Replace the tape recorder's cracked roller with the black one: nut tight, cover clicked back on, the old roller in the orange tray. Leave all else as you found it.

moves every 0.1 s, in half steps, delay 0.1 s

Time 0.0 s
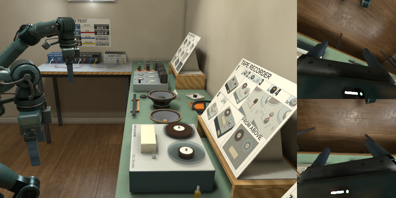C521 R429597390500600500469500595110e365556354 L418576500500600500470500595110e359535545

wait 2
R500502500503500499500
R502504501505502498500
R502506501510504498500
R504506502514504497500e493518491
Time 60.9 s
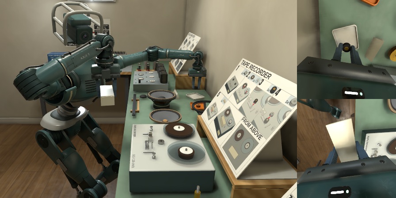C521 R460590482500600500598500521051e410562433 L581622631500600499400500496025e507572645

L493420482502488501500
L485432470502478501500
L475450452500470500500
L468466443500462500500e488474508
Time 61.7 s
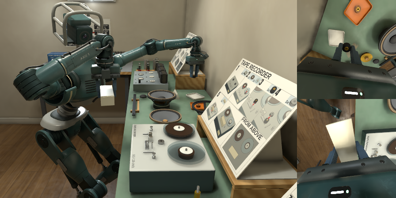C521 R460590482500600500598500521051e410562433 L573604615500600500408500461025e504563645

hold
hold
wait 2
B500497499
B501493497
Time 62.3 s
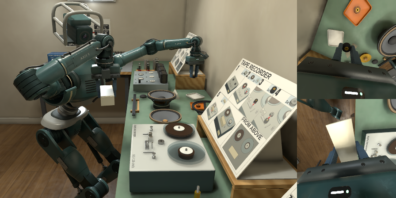C521 R460590482500600500598500521051e410562432 L573604615500600500408499461025e504563644

B502488495
B503483493
B504479491
B504475489
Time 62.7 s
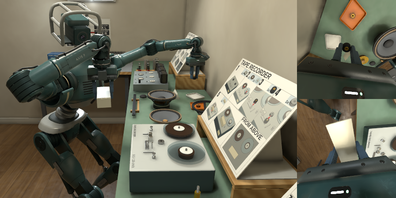C521 R456590474500600500598500519051e405562425 L572604605500600500407500463025e505563635

B504472488
B505469487
B506466486
B506464485
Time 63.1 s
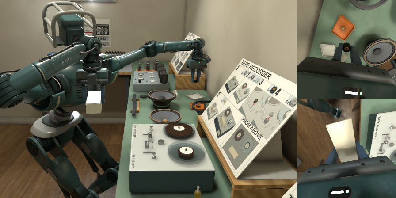C521 R449590458500600500599500515051e396562412 L570604584500600500406500467025e504563618

B505464484
B505464484
B506464485
B506465486
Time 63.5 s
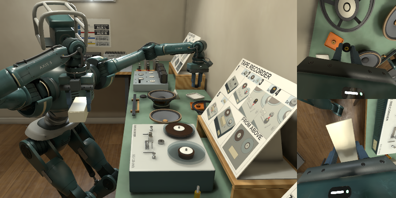C521 R440590440500600500599500510051e385562397 L567604561500600500404500471025e503563597

B505467486
B505470487
B504473488
B504476490
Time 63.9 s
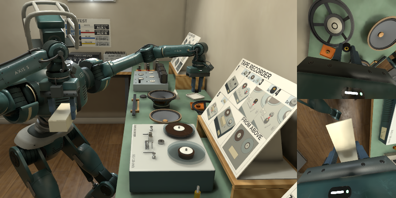C521 R432590426500600500600500506051e375562384 L564604540500600500403500475025e501563580

B503480492
B503485493
B502490495
B501494498
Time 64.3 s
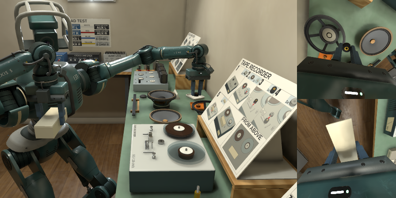C521 R427590418500600500600500504051e370562378 L561604530500600500403500477025e499563571

hold
hold
hold
hold
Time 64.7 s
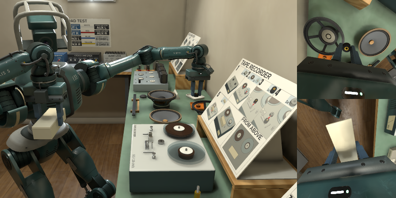C521 R427590418500600500600500504051e369562377 L561604530500600500403500477025e499563570

hold
L482500481500490500500
L461500459500480500500
L444500439500472500500
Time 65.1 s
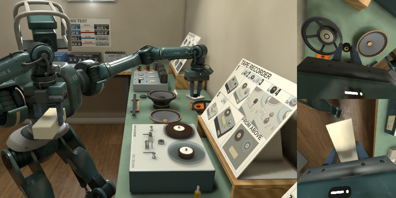C521 R427590418500600500600500504051e369562377 L557604525500600500405500470025e499562571

L434502426500466500500
L432502416500462500500
L433500412499462502500e501478472
L437500410499462502500
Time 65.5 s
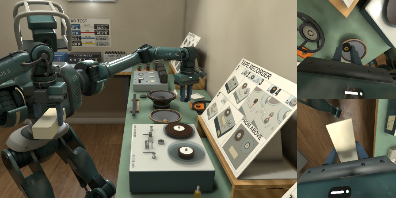C521 R427590418500600500600500504051e369562377 L542605508500600500416500445025e498559569

L441502409500462500500
L442502407500462500500
L444502406500462500500
L444502406499462502500
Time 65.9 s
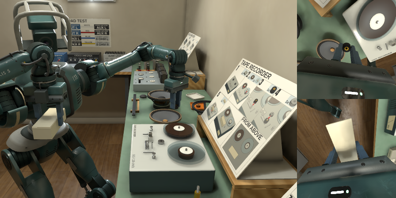C521 R427590418500600500600500504051e369562377 L529605487500600500435500424025e499555557

L447502405499462502500
L448500404500460500500e491478420
L448500404500462500500e485478418
L447500405500462500500
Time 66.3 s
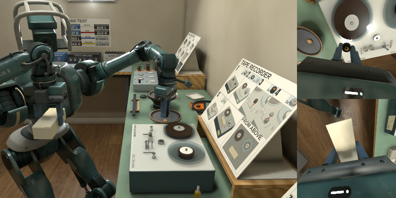C521 R427590418500600500600500504051e369562377 L516605466500600500460500408025e497551539

L450502404500462500500
L450502404498462499500
L449502406498462499500
L453506417500466500500
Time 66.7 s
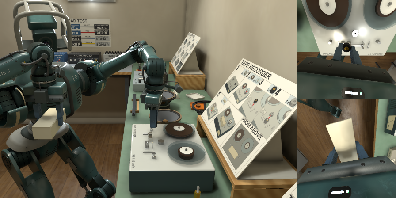C521 R427590418500600500600500504051e369562377 L504606445500600500488500401025e492550520

L461508429500472500500
L475512452500482500500
L485514474498490499500
L494514489
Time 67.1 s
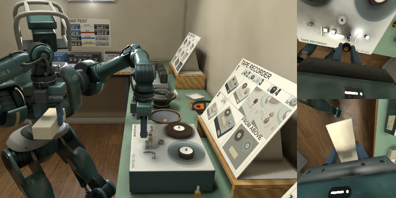C521 R427590417500600500600500504051e369562377 L498609434500600500504500400025e487552509

L500510496500498500500
hold
L500502500
hold
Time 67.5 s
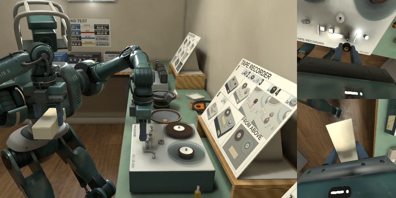C521 R427590418500600500600500504051e369562377 L498610433500600500505500400025e487553508

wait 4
L502500501
L506502501
L508502501
L508502501
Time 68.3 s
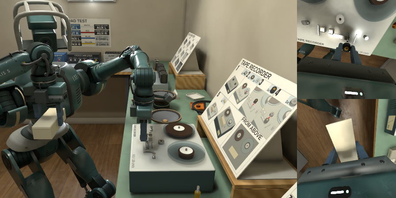C521 R427590418500600500600500504051e369562377 L499610434500600500505500400025e487553508

L510502502
L510504502
L511504500
L509502499
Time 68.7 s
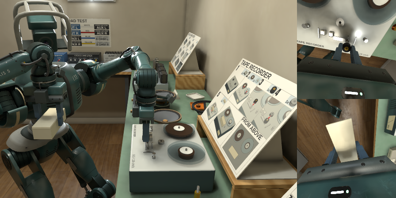C521 R427590418500600500600500504051e369562377 L501611434500600500505500400025e487554508

L506502501
L502504501
L500506500
L500508500
